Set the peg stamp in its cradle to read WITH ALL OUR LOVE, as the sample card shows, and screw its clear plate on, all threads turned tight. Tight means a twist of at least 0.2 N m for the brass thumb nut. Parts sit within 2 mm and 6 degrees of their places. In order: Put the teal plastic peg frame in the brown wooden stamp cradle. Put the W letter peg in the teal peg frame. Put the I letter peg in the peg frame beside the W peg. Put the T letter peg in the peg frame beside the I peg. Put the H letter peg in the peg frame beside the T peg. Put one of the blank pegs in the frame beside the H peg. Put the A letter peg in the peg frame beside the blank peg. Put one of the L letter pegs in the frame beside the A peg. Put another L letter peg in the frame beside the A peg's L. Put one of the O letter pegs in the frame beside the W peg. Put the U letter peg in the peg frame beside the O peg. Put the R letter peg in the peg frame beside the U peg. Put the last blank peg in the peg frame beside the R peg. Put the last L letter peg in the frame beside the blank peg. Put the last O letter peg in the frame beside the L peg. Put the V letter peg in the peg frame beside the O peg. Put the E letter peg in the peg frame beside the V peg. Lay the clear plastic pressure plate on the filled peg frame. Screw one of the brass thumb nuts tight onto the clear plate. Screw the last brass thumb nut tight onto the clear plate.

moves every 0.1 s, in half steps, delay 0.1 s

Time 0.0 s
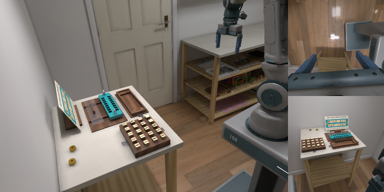C531 R602596512500600500553500415110e601508429

hold
B501500497
B503500488
B505500476
B508500464
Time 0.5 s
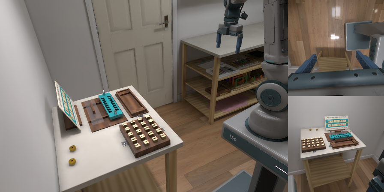C531 R603596512500600500551500414110e601508429

R502500500 B511500453
B513499444
B515499436
B517499431
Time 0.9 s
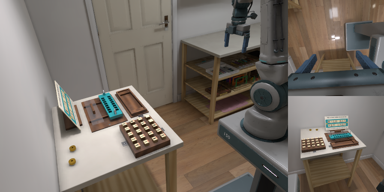C531 R613596512501600500538500408110e599508430

R500500500 B518499426
B518499422
B519499420
B519498421
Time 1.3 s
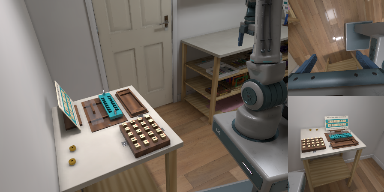C531 R628596509501600500517500401110e596508432

B518498423
B517499428
B515499436
B514499442
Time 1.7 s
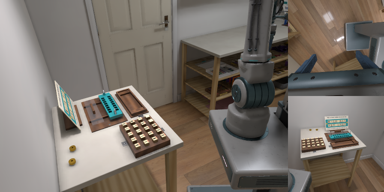C531 R642596502501600500494500400110e593508434

B512499450
B509499461
B506499473
R500500500 B504499484
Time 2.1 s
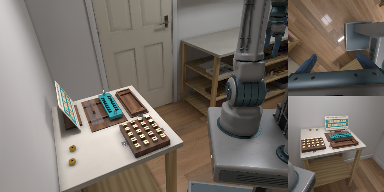C531 R650596496501600500480500402110e592508436

R498500502
hold
R500500500
hold
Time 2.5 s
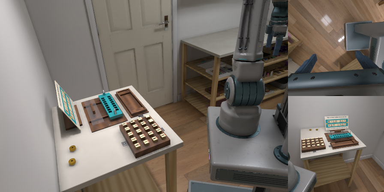C531 R650596496501600500478500402110e592508437

hold
hold
R480500522500490500500 B500500500
R459500545500480500500
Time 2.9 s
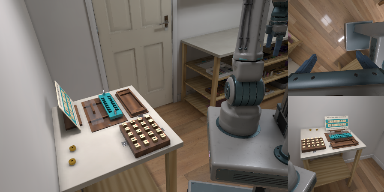C531 R650596496501600500479500402110e592508437

R439502565500474500500
R432502575500470500497
R424502576500466500500
R418502574500466500500
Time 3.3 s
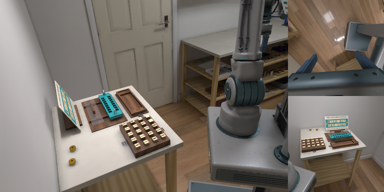C531 R637596511501600500500500400107e589509441

R413502568500468500500
R411504562500468502500
R409504558502468502500
R407504554502468500497
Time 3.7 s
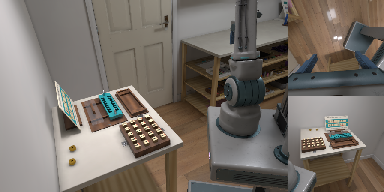C531 R618597525500600500525499403107e585511448

R403504548500468500500
R399506542500470500500
R399506538500470502500
R397506534500470502500
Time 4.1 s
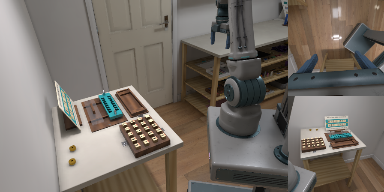C531 R597598536501600500547500412104e580513453

R395506528502470500500
R394508520502470500497
R394506514500472500500
R394508512500472500500
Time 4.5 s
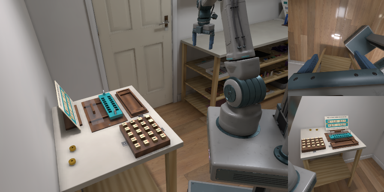C531 R574599542501600500565500424101e574516457

R390508510500472502500
R390508506500472502500
R392508498500472500500
R392508490500472500497
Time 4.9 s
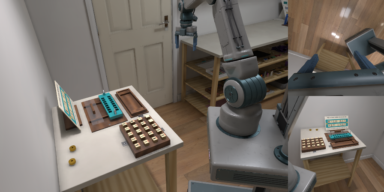C531 R553601544500600500578500438101e567519460

R392510484500472500500
R394510484500474502500
R394510480500474502500
R395510474500472500500
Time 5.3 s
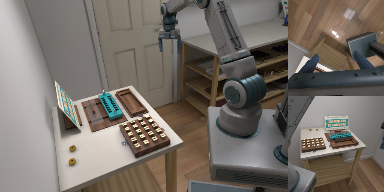C531 R527603541500600500591500457098e559522462

R397510468500474500500
R399510464500474502497
R399510460500474502500
R399510458500474500500
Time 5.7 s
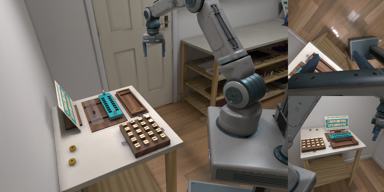C531 R507605535500600500597500474095e551525462

R401512454500474500500
R405512450500476500500
R409512442500476502500
R411512438500474502497
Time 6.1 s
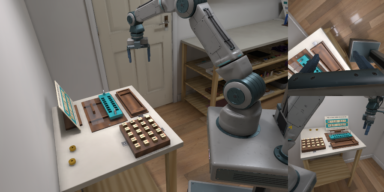C531 R483608524500600500600500495095e542529462

R413512438500474500500
R413512438500476500500e450522481
R415514432500476500500
R420514426500476500500
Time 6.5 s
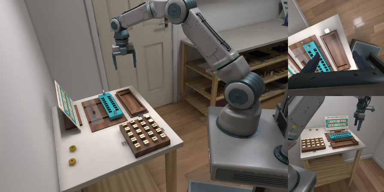C531 R464611511500600500599500515092e533533458

R426514424500476502500
R428512421500476502500
R428512421500478500500
R432512425500478500500
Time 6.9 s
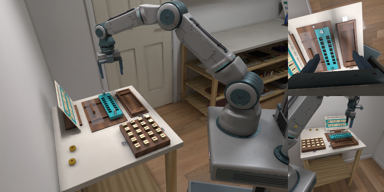C531 R447614494500600500595500532092e524537453

R449510441500482500500
R465506461500490500500
R482504480500496502500
hold
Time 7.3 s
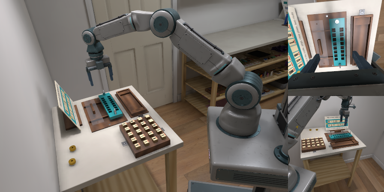C531 R437615483501600500591499542092e517542449

hold
hold
R506522498500500500497
R512544498500500500495
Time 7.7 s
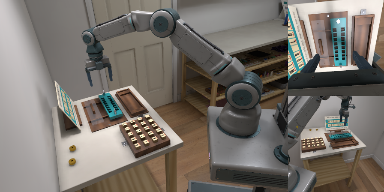C531 R437616483500600500591500542092e517542449

R518566498500502500500
R520578496
R518576496502502500500
R512564498
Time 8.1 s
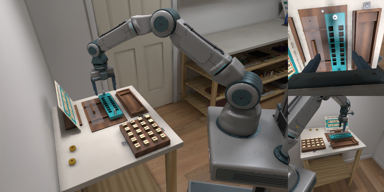C531 R440631482500600500591500542087e517542450

R506550500
R504536500
R502518500
hold
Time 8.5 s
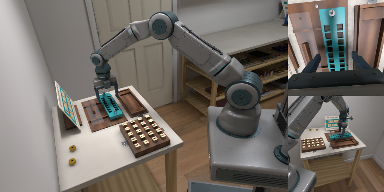C531 R442641481500600501591500541087e515545451

R500500500
hold
R500502500500500500493
R500512500
R500524500498500500500
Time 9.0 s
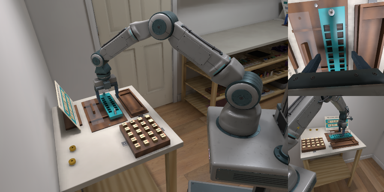C531 R442641481500600501591500541080e515545451

R500530498
R500526500
R500518500
R500510500
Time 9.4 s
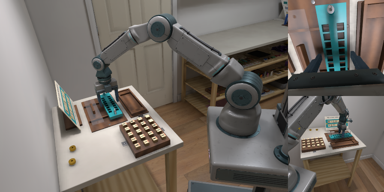C531 R442646481500600500591500541080e514548452

R500506500
hold
hold
R500498500500500500460
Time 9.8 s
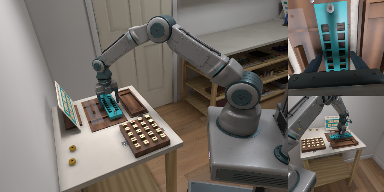C531 R442648481500600500591500541080e513548452

R500498500500500500460
R500500500500500500460
R500500500500500500490
R500496500500500500490
R502480500500500500490
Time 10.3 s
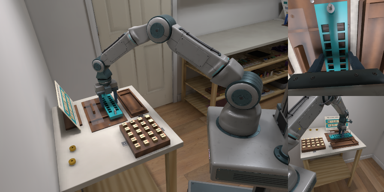C531 R442648481500600500591500541065e513548452

R508464504
R532466513
R558476523
R575488530e542456505
